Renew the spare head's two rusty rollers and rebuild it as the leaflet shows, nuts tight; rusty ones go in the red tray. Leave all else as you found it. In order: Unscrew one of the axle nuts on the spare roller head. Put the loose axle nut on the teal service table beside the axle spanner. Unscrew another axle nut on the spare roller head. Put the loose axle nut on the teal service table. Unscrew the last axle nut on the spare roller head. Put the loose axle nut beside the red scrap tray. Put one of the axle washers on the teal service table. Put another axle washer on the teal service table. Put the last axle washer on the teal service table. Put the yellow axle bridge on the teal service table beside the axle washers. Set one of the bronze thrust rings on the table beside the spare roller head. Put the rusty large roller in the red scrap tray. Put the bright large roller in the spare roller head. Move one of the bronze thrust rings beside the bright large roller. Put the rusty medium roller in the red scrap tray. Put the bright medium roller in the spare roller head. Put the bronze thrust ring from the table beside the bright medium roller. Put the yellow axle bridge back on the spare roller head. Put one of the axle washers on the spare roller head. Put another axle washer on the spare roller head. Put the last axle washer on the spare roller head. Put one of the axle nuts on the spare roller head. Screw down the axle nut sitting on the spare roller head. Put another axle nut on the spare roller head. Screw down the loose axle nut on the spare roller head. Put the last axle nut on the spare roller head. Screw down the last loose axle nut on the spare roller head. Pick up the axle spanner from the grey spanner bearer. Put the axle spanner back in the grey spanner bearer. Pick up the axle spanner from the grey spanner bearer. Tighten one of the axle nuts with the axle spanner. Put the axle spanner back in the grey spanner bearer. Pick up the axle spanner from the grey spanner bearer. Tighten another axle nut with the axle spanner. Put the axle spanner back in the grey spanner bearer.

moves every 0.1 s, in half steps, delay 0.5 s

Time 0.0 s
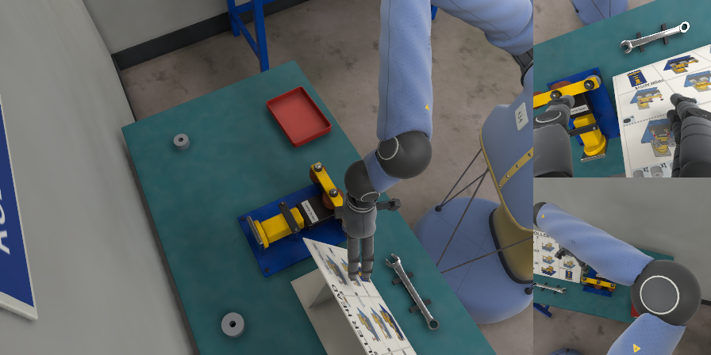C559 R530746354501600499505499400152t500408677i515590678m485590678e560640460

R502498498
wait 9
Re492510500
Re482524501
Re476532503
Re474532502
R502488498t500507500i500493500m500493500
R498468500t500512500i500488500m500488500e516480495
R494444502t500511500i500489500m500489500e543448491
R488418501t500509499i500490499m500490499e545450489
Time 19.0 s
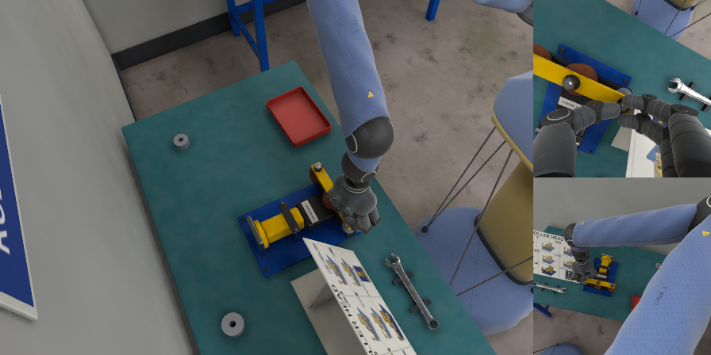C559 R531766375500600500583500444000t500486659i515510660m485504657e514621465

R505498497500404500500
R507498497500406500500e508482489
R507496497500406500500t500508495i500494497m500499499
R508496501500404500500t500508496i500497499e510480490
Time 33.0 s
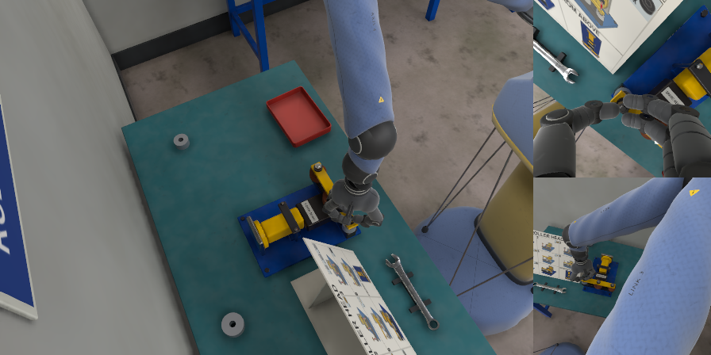C559 R531766374500600500403500525003t500485658i515510660m485510660e523603452

R504500501500498500500t500496500i500504500m500504500e484524520
Rt500495500i500504500m500505500e490514508
R504498499i500507499m500507500
hold
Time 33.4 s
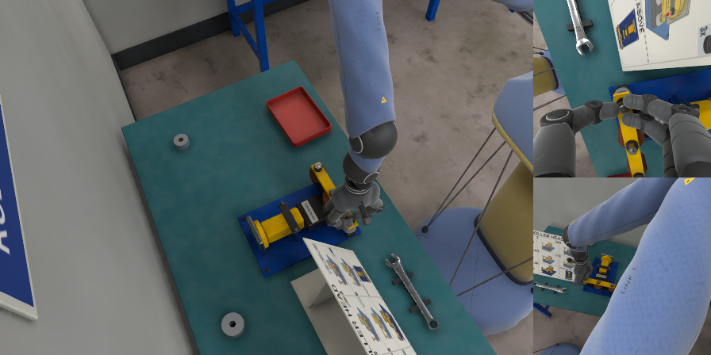C559 R532766374500600500402500481003t500485658i515511660m485511661e524601451

Ri500504500
R502498498500506500500i500501500e490516512
R501498496500540500500e471550536
R499498496500578502500
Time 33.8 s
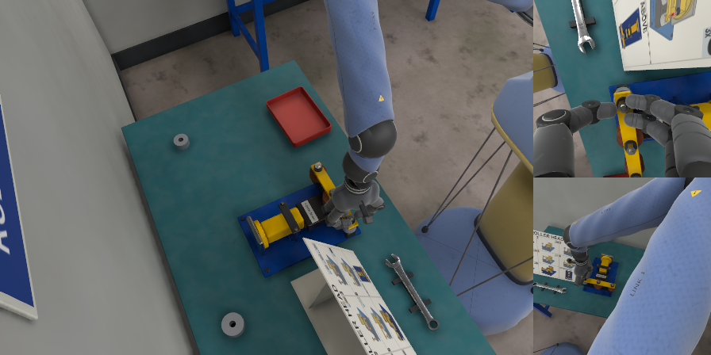C559 R532766375500600500402500480013t500480658i515516660m485516660e522604453

R499498496500594502500
R503498494500596500500
R505498495500596500500e488528512
R501498496500598500500
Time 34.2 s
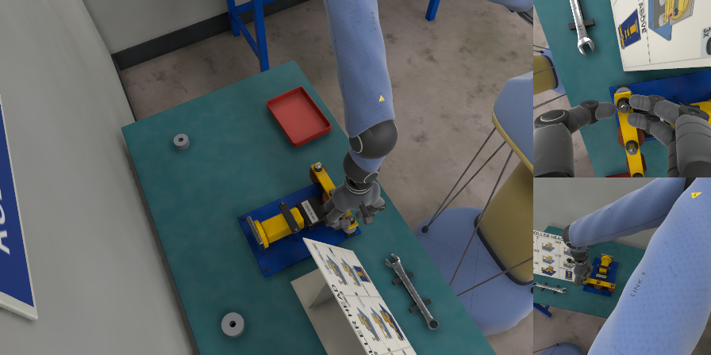C559 R532766374500600500400500493018t500479658i515519660m485519660e520608457

R500498498500598500500
R500498498502596500500e490524510
R500498498502596500500
R500498498500596502500e492522511
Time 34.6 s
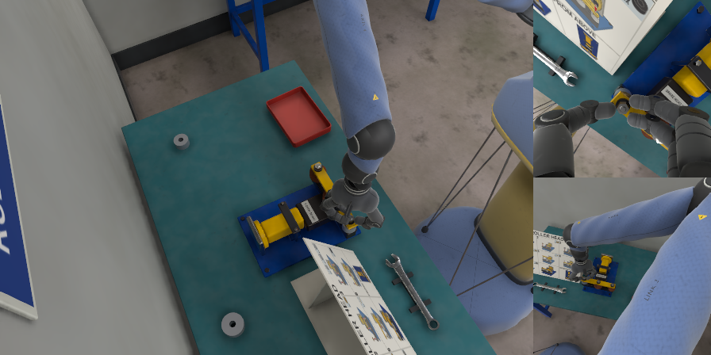C559 R531766374500600500422500562018t500479658i515519660m485519660e517615460

R500498498500598502500
R502496500500598500500
R502498500500596500500e492524513
R502498500500594500500
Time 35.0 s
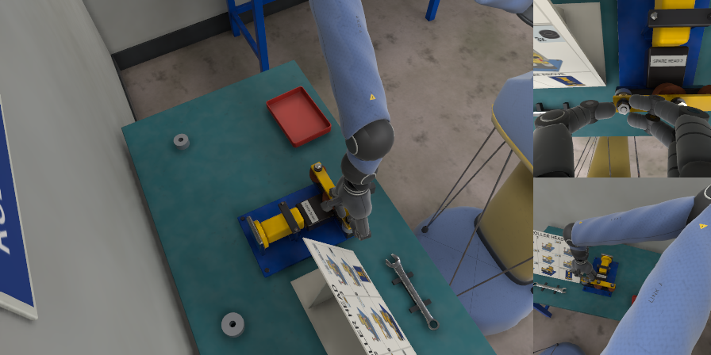C559 R531766374501600500485500599018t500479658i515519660m485519660e514620463

R502498498502592500500
R502498498502592500500e492524509
R502498500500586500500
R502498500500552500500
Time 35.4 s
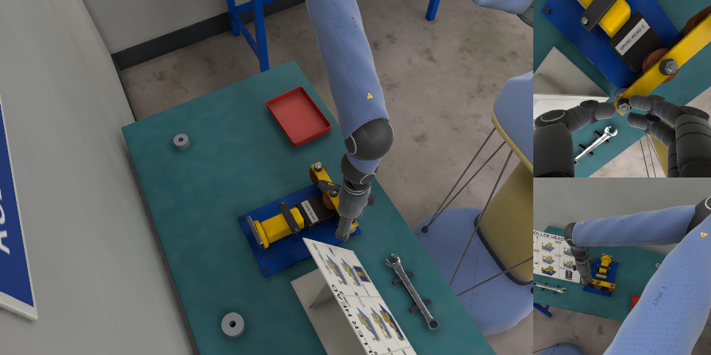C559 R530766374500600500556500583018t500479658i515519660m485519660e513625466

R502498500500516500500
hold
hold
R504498501500540500500e499504504
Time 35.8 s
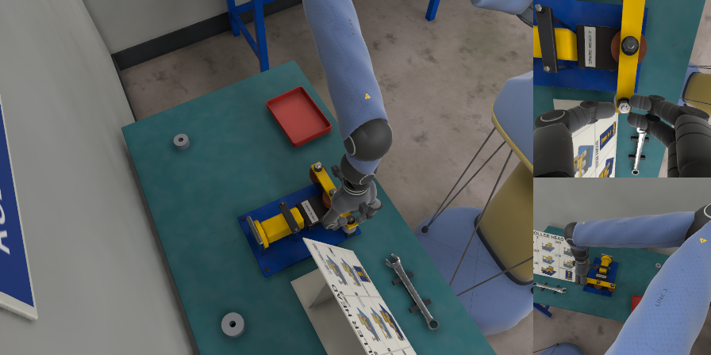C559 R530766374500600500596500527018t500479658i515519660m485519660e511630468

R506498503500582500500
R504498503500596500500
R504498501500596500500e494526509
R504498499502594500500
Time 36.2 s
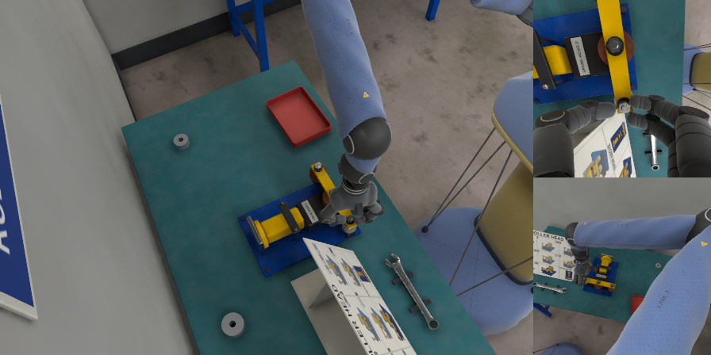C559 R530766374500600500598500520018t500479658i515519660m485519660e511630469

R505498497502594500500e495518505
R505498497500596500500
R504498499500596500500e496520511
R504498501500594500500
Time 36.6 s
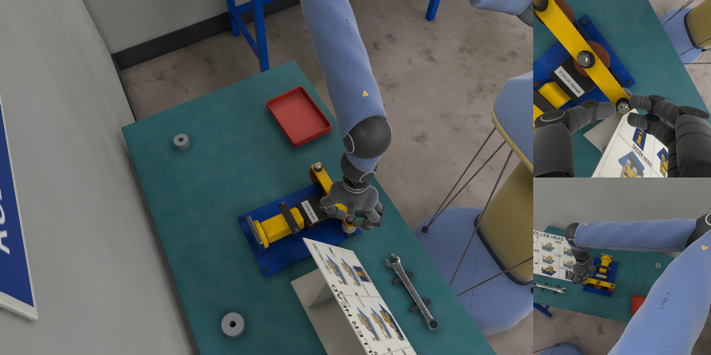C559 R531766375500600499589499454018t500479658i515519660m485519660e510634471

R504498499500594500500
R505500497500596500500e495520505
R505498497500596500500
R505498497500594500500
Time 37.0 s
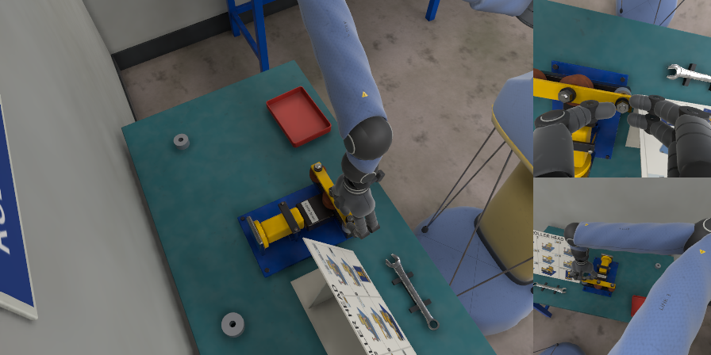C559 R531766375500600500535500406018t500479658i515519660m485519660e509638472

R504500499500588500500t500505500i500496500m500495499e497520506
R502498498500556500500i500495500
R502496498500522500500t500505500m500495499
R502498498500506500500t500499500i500495500m500495500
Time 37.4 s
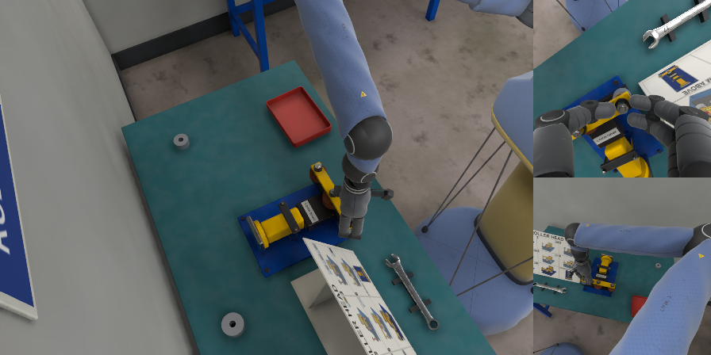C559 R531766375500600500463500407018t500479658i515519660m485519660e508642472

R503498496500502500500i500495500m500496500
R503498496500504500500i500495500m500496500
R502498498500498500500i500495500m500501500
R504498501500462502500t500501500i500498500m500499500
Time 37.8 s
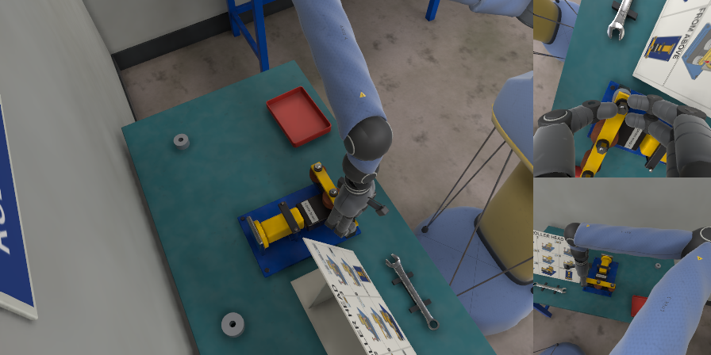C559 R531766375500600500427500432010t500482659i515515660m485515660e508644473

R504498501500424502500t500504499i500499499m500498499e504484499
R502498500502408500500t500504498m500497499
R500496500502406500500t500505498i500498499m500496499
R500496500500406500500i500499500e504486503
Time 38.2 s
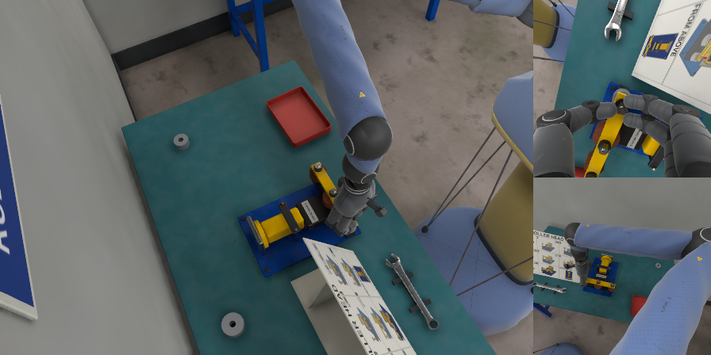C559 R531766375500600500426500433008t500481659i515510660m485512660e508644473

R500498500500406500500
R500498498500406500500e502486498
R500498498500406500500
R500498498500404500500i500498499e504484499
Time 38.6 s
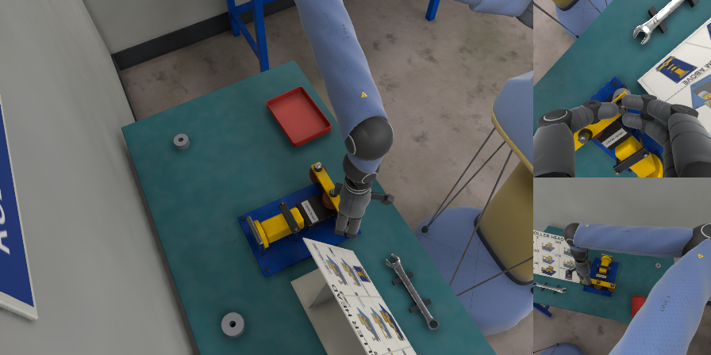C559 R531766375500600500482500402004t500483658i515509659m485511660e508641472

R500498498500404500500
R500498498500406502500e505484497
R500498498500406502500
R500498498500406500500e503488494
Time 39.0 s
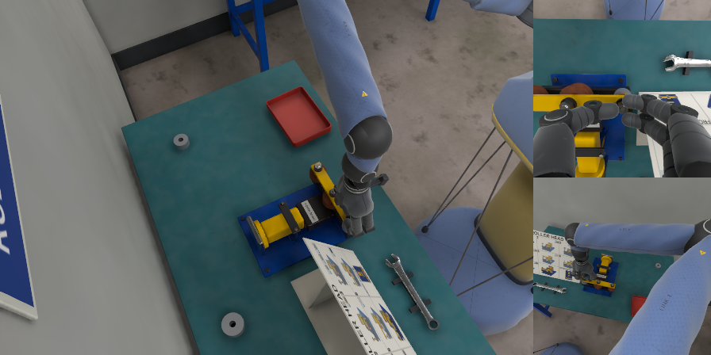C559 R531766375500600500552500414004t500484658i515509660m485511660e509637471

R501498496500406500500
R501500496500406500500e505482493
R501500496500406500500
R501498496500406500500
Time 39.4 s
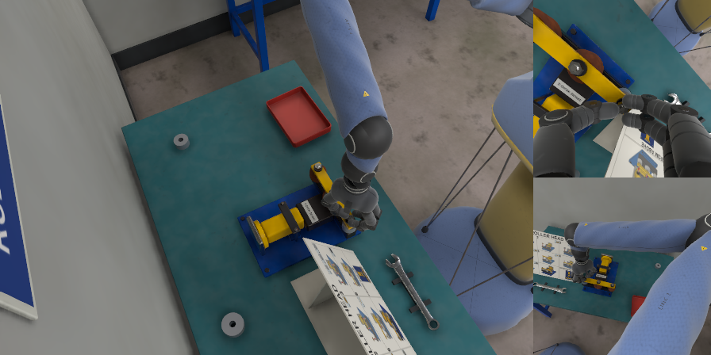C559 R531766375500600500596500471004t500484658i515509660m485511660e510633470

R503498496500406500500e505480493
R502500498500406502500i500497498m500496498
R503500496500406502500
R502498498500406500500t500503499i500496498m500495498e505484493
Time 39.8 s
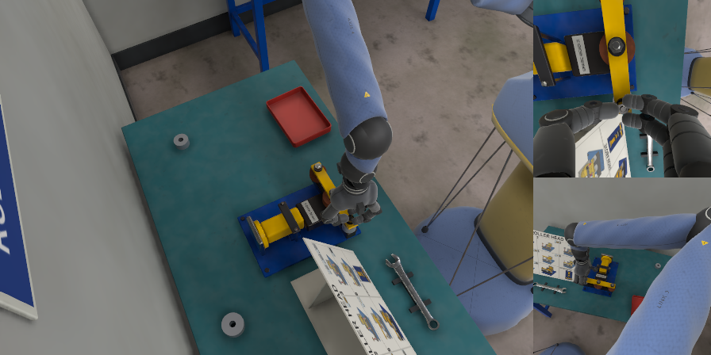C559 R531766375501600500591499542003t500484658i515509660m485511660e512628468

R502498498500406500500
R502500498500406500500t500504499e508480489
R502500498500406500500
R502500498500406500500t500505498i500496498m500494497
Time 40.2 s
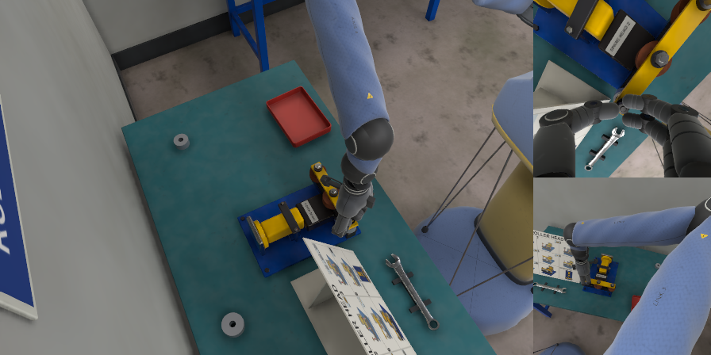C559 R531766374500600500540500592003t500484658i515510660m485511660e513624465

R502500498500406500500e506482491
R504500499500406500500t500506497i500495498
R504500499500406500500
R504500501500404500500e510482492
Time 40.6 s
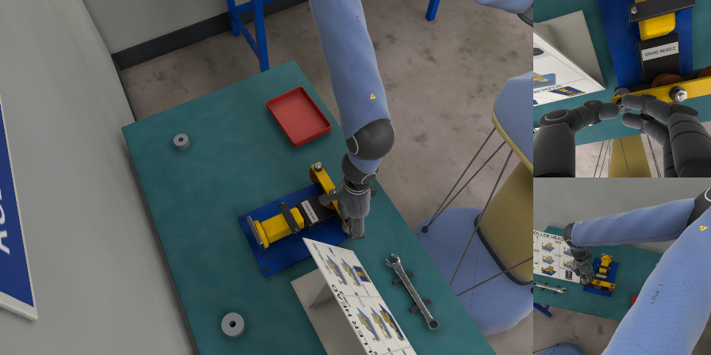C559 R531766374500600500469500595003t500484658i515509660m485511660e515619463

R504500501500406500500
R504500501500406500500e508484489
R504500501500412500500t500507497m500493497
R502500500500444500500t500504498i500499499m500497498
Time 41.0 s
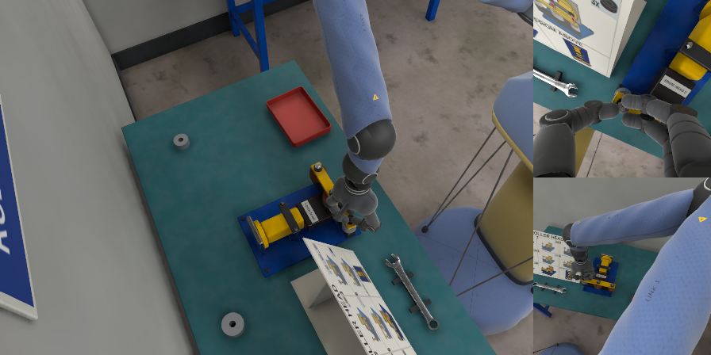C559 R531766374500600500414500551003t500484658i515508659m485511660e517615460

R502500500500478500500t500499499i500506500m500503499
R502500498500494500500t500496500i500510500m500508499
R502500498500498500500t500495501i500511501m500509500
Rt500495501i500509501m500508501
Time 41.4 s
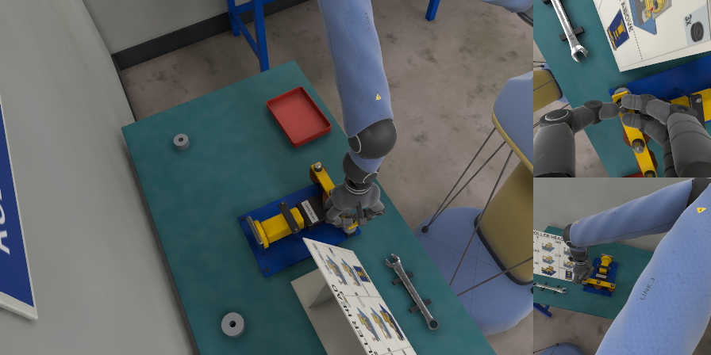C559 R531765374500600500402500482003t500484658i515508660m485511660e519610457

Rt500498501i500504501m500503501
Ri500501500
hold
R504498501500506500500e500500498
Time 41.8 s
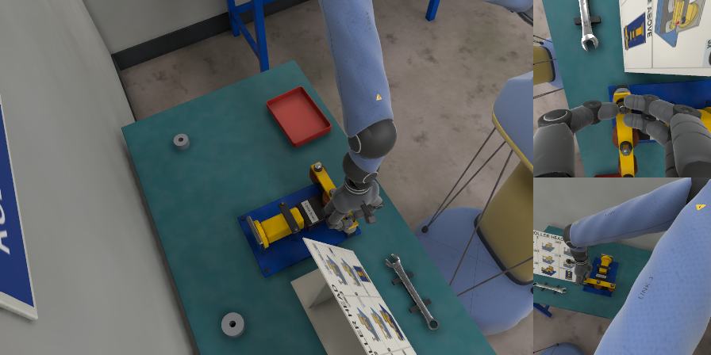C559 R531766374500600500404500471012t500481658i515516659m485516659e519609457

R502498500500538500500
R502496498500574500500
R502498498502590500500
R503498496502594500500e488524512
R501498496500594502500
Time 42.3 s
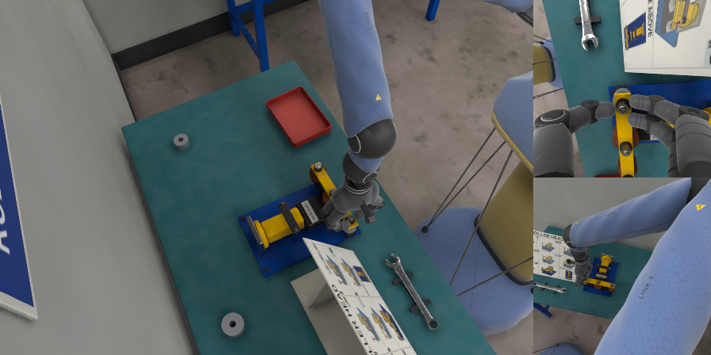C559 R531766374500600500404500472018t500479659i515520660m485519660e520609457

R500498498500594502500e489524516
R502498498500592500500
R502498498500592500500e490526512
R500498498500594500500
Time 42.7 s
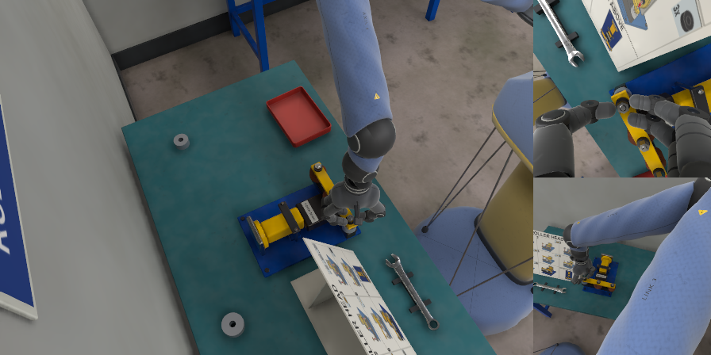C559 R531766374500600500404500527018t500479659i515520660m485519660e517613460

R500498498500594500500e492522511
R500498500502592500500
R502498498502592500500
R502498498500594500500e492526513
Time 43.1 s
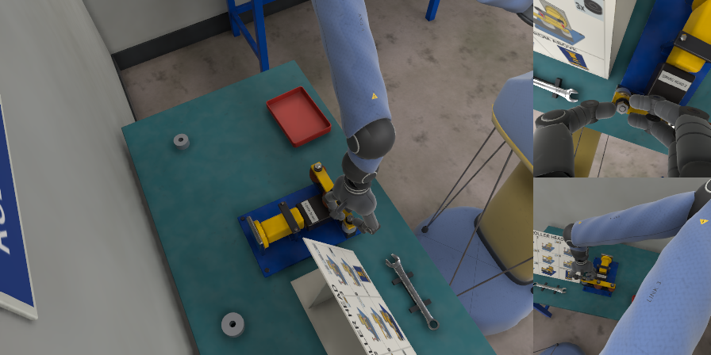C559 R531766374500600500446500584018t500479659i515520660m485519660e515618463

R502498498500592502500
R502498500500592500500
R502498500500594500500e494522513
R502498500500594500500
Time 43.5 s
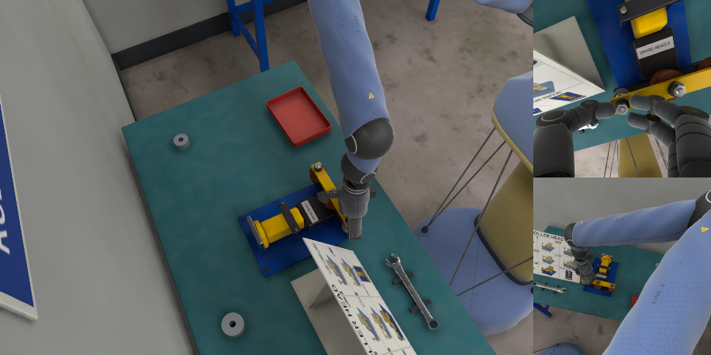C559 R531766374500600500515500599018t500479659i515520660m485519660e513623465

R502498500502592500500
R502498500502592500500e492524509
R502498498500592500500
R504498499500594500500e494522511
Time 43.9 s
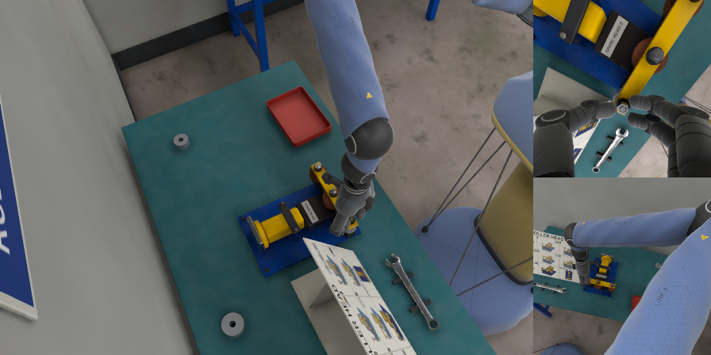C559 R530766375501600500576500565018t500479659i515520660m485519660e512627468

R506498501500594500500
R504496501500592500500e496520510
R504498499500592500500
R505498497500594500500e497516506
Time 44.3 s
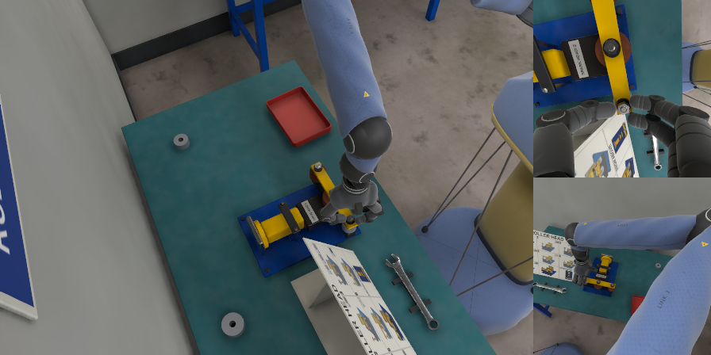C559 R530766375500600500600500498018t500479659i515520660m485519660e510632470

R504498499502594500500
R504496499500592500500
R504498499500592500500e494524509
R504498499500594500500
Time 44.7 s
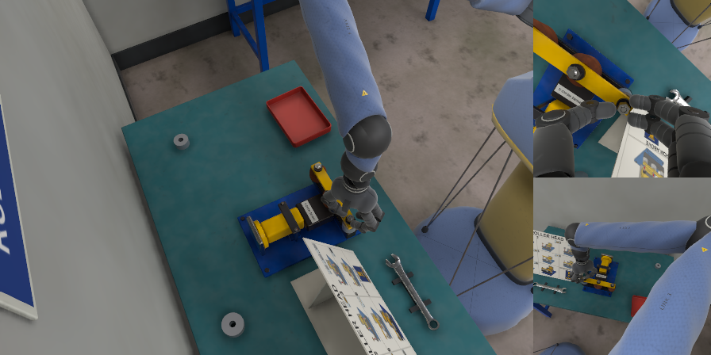C559 R531766375500600499574499433018t500479659i515520660m485519660e510636472

R505498497500588500500t500505500i500496500m500495500e497516506
R504498499500554500500t500506500i500495500
R502498498500520500500i500495500m500495500
R502498498500506500500t500499500i500495500m500494500
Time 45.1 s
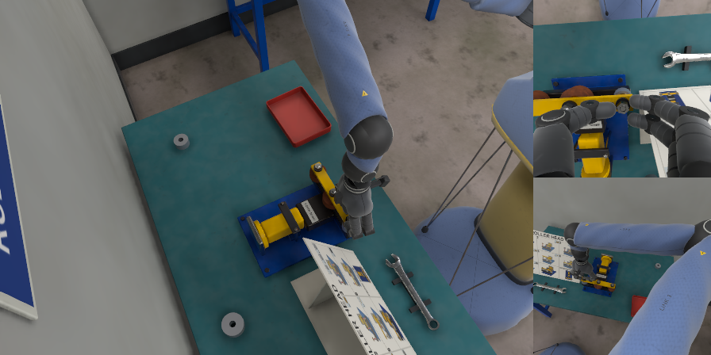C559 R531766375500600499512499401018t500479659i515520660m485519660e509640472

R502498498500504500500i500495500m500495500
R502498498500504500500i500495500m500494499
R502498498500496500500i500495500m500495500
R502498500500462500500t500501500i500500499m500499500
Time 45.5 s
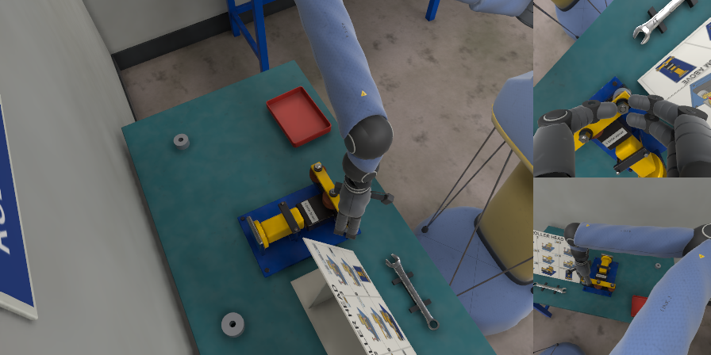C559 R531766375500600500461500408010t500483659i515516660m485516660e508642473

R502498500500426502500t500503499i500499499m500498499e504486499
R502498500500410502500t500505497i500498498m500498498
R502496500502406500500t500505497i500496498m500497498
R502498500502406500500t500505497i500495498m500497498e503486496
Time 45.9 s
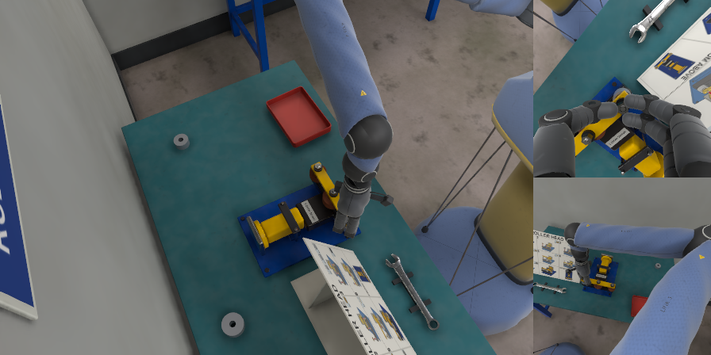C559 R531766375500600500458500409006t500482659i515511660m485510660e508642473

R502498498500406500500t500505498i500494497m500495497
R502498498500406500500e502486498
R500498500500408500500
R500498500500408500500t500507497i500493496m500494497e505484497
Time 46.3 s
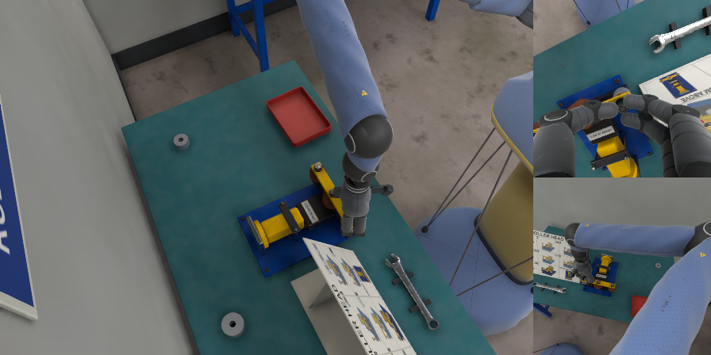C559 R531766375500600499513499401004t500484658i515511660m485509660e509639472

R500498498500406500500i500492496
R500498498500406502500
R500498498500408502500e505482495
R502500498500408500500
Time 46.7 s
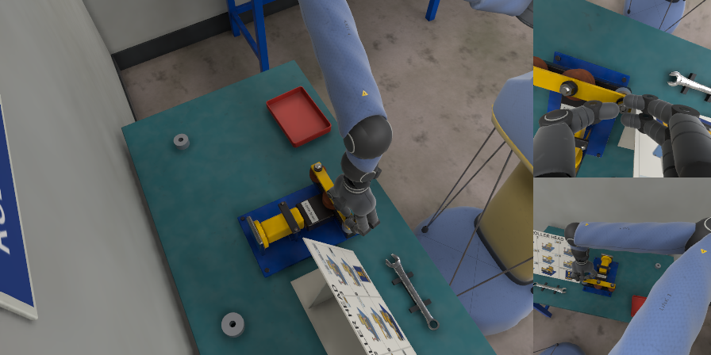C559 R531766375500600500575500434003t500484658i515511660m485509660e510635471

R502500498500406500500e505482495
R500498498500406500500
R502498498500408500500
R502500500500408500500e505484493
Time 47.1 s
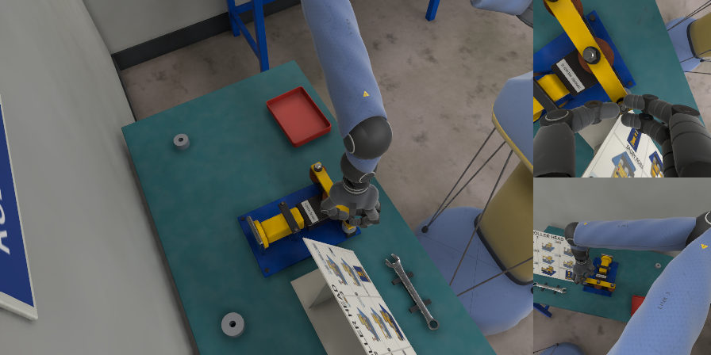C559 R531765375500600500600500500003t500485658i515511660m485509660e511630469

R502500500500406502500
R502500498500406502500
R502500498500408500500e505482493
R502500498500408500500
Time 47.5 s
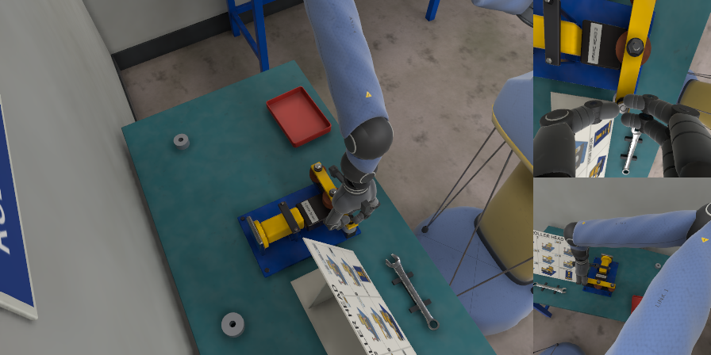C559 R531765374501600500575499566003t500485658i515511661m485509660e512626467

R502500500500406500500e508482491
R502500500500406500500
R502500500500406500500
R502500500500406500500e508482489
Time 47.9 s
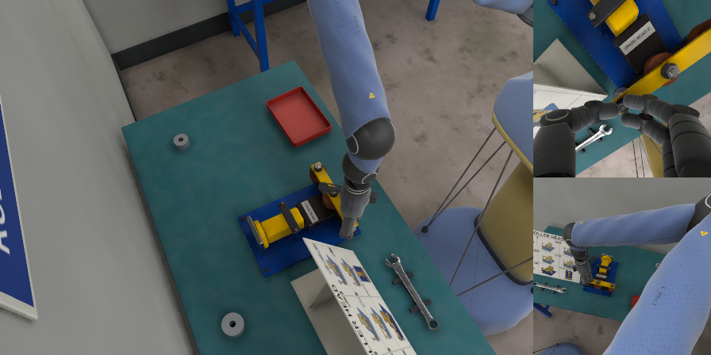C559 R531765374500600500513500599003t500485658i515511660m485509660e514621464

R502500500500408500500
R502500498500408500500e508482489
R502498500500406500500
R504500501500406500500
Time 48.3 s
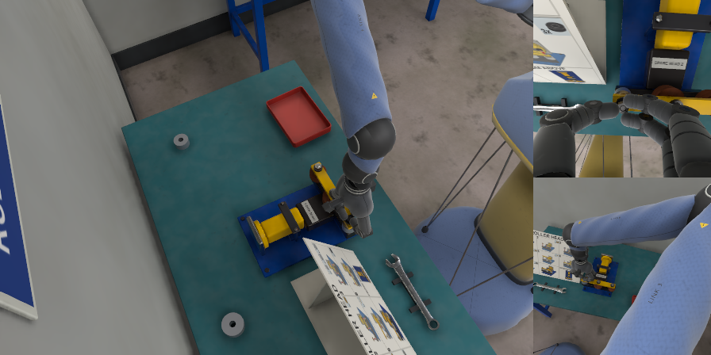C559 R531765374500600500445500583003t500484658i515511660m485509660e516617462

R504500501500414500500t500505498i500494496m500495497e508482489
R504500501500444500500t500502499i500498499m500498499
R504500501500478500500t500499500i500501500m500501500
R504500501500494500500t500497500i500502500m500502500
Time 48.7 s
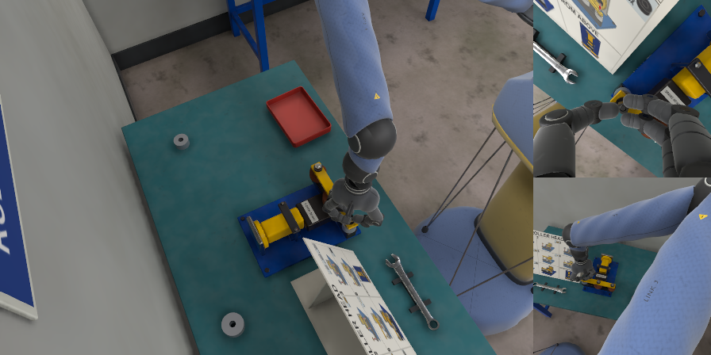C559 R531765374500600500403500526003t500484658i515511660m485509660e518612459

R502500500500498500500t500496500i500504500m500504500
R502498498t500495500i500505500m500505500
Ri500507500m500509500
Rt500499500
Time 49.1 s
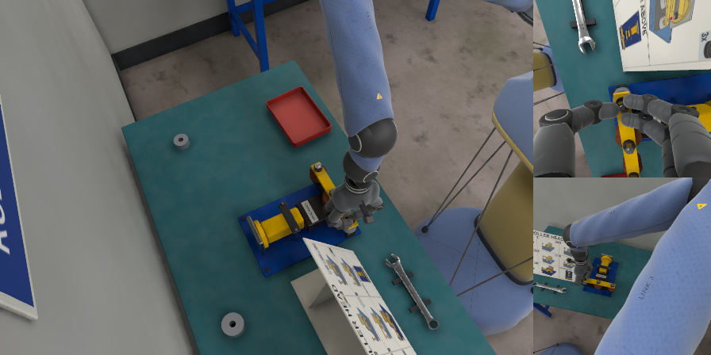C559 R531765374500600500403500474003t500484658i515511661m485509660e520609457

R504498499m500505500
R504498499500506500500
R504498499500538500500
R503498496500574500500
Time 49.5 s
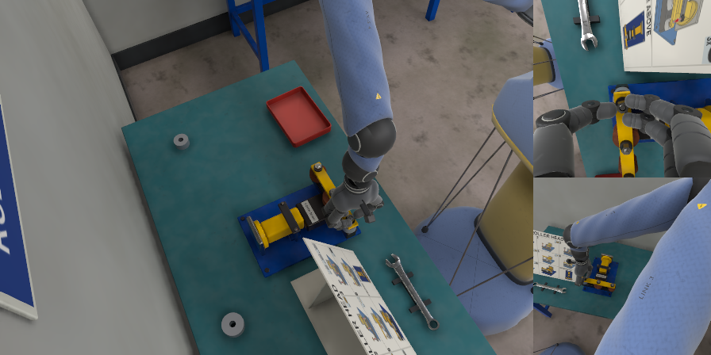C559 R531765375500600500404500473012t500480658i515515661m485513660e520609457

R503498496502588500500e488522510
R503498496502592500500
R503498496500592500500e490524512
R500498498500592500500
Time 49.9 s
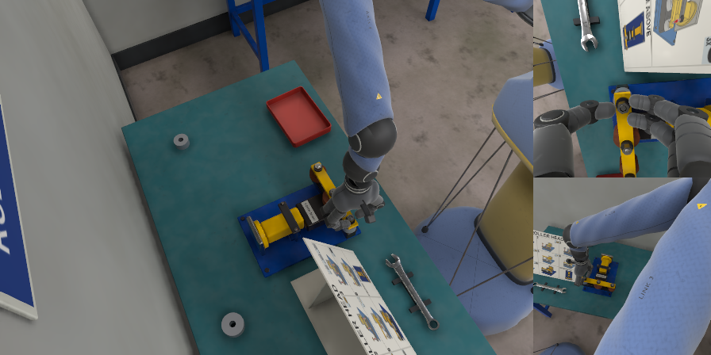C559 R532765374500600500402500479017t500479658i515519661m485519660e519610458

R500496498500592502500
R500498498500590502500e490524512
R500498498500590500500
R502498498500592500500e492522513
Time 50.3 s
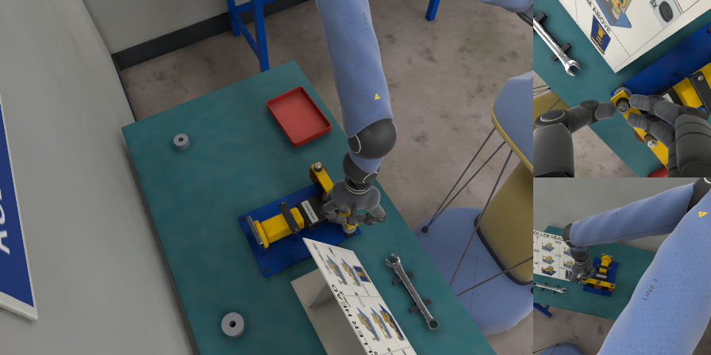C559 R532766374500600500411500545018t500479658i515519661m485519660e517614460

R502498500502592500500
R502498498502590500500
R500498500500590500500e492524513
R500498500500592500500
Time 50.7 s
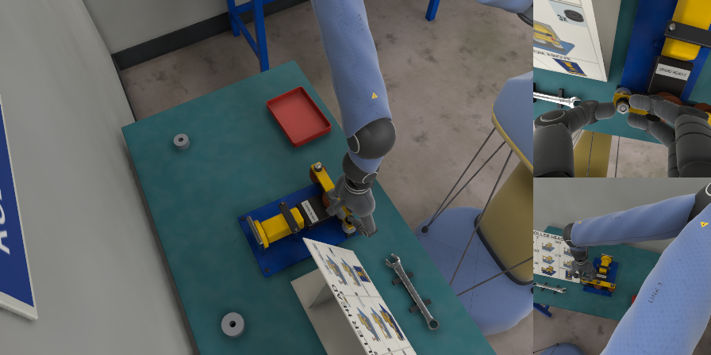C559 R531765374500600500461500592018t500479658i515519661m485519660e515619463

R502498500500592500500
R502498500500592500500e494522511
R502498498500590500500
R504498499502590500500
